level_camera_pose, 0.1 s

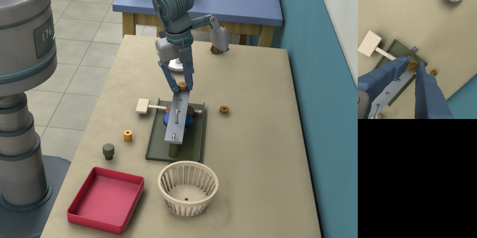R 57 691 1074, 19 98 6, 93 -20 30, 24. Camera 771, 3 60 80, 100 -5 0
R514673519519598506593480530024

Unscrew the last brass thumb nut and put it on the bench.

R514673520514598514571480568000
